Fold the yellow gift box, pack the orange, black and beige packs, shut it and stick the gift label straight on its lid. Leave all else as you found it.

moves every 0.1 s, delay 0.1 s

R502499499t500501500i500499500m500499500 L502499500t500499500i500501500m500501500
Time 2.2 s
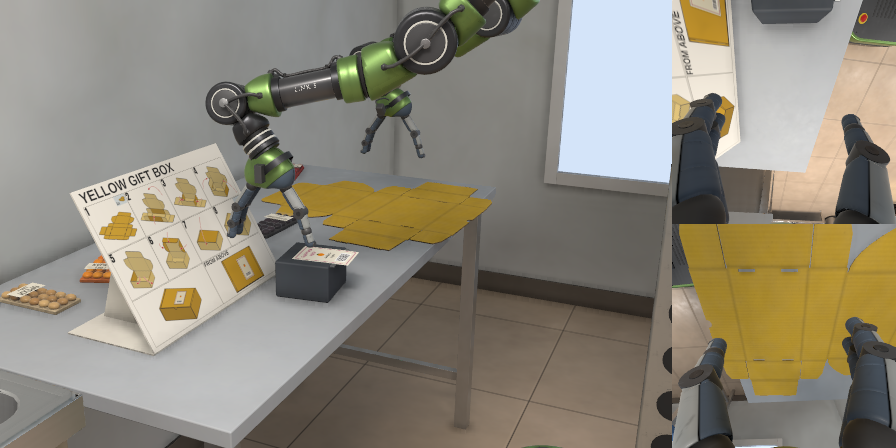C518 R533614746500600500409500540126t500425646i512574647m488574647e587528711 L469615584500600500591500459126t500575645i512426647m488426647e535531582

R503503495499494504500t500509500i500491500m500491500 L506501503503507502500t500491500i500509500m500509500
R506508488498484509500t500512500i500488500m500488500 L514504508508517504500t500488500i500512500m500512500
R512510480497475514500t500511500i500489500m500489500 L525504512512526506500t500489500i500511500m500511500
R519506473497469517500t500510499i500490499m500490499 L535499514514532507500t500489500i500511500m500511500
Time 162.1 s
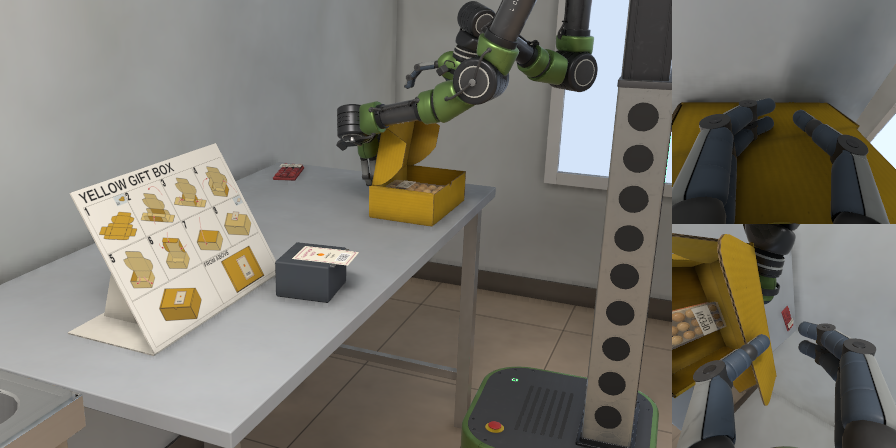C518 R548580758425555537451416524031t500475645i512524647m488523647e651569779 L525638767523591534528460587020t500519645i512482646m488482647e577563694

R495510503498500497500 L508499510500510500500
R501518500497500494500 L508499511500510500500
R512524495497500493500 Lm500501500
R521529490496500492500t500499501
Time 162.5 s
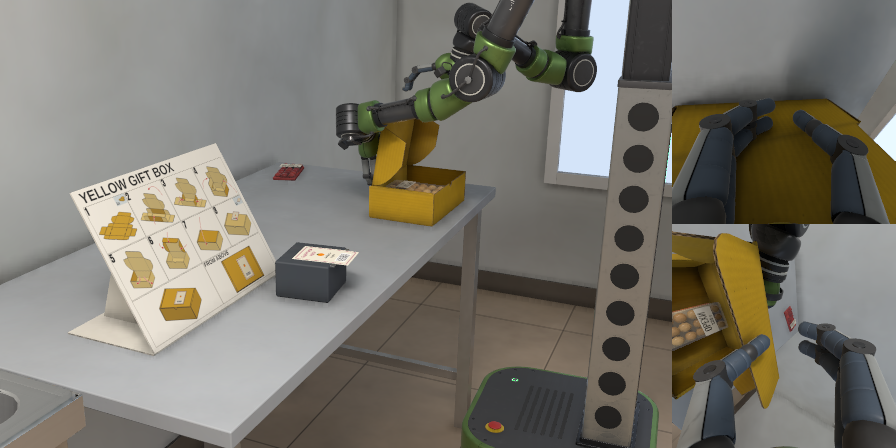C518 R547582759427557536449418526030t500476645i512524647m488523647e650569779 L526638769526591533535460585021t500519645i512482646m488480647e575561696

R526532487496500492500
R528536486496500492500 Lm500501500
R528539486496500491500 L502499500
R525542488496500492500
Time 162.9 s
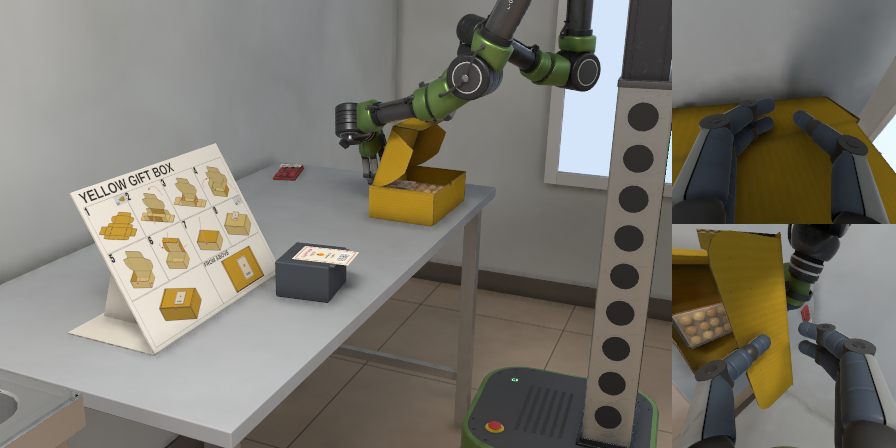C518 R554592755432565534442424529030t500477645i512524647m488523647e654569781 L527638770527591532537460584020t500519645i512482646m488481647e574561697

R522543490496500492500
R518542492497500494500t500497501 L502499499
R514538494t500496501
R510534496500500501500
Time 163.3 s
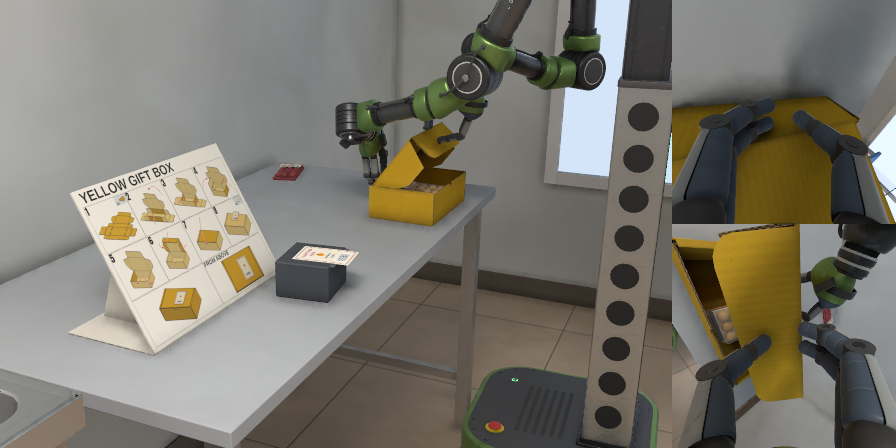C518 R561605752438572531436431532029t500477645i512524647m488523647e657569783 L527638770527591532537460584020t500519645i512482646m488481647e575561697

R506531498502500505500 L503500498
R502529500505500510500m500503502 Lm500501499
R499524501507500513500m500506504 L504501498m500502499
R499515500506500512500t500502499m500504502
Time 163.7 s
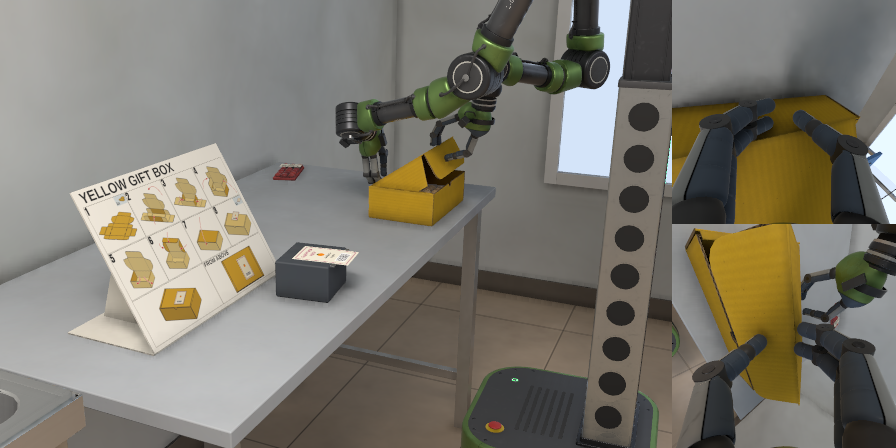C518 R565615750436569533438428531032t500472646i512523646m488521645e660568786 L527638770526591532537460584020t500519645i512482646m488481647e574561697

Rm500501500
Rt500502499
R500500500t500501500
hold
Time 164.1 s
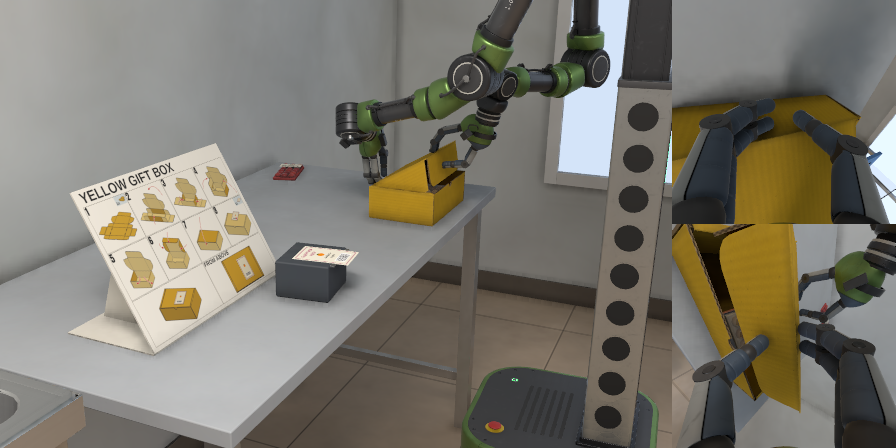C518 R564619750429561536445421527031t500475645i512523646m488524647e662568788 L527638770526591532537460584020t500519645i512482646m488482646e575561696

hold
R500503500502500504500t500500501
R502506499503500506500
R503510498504500509500
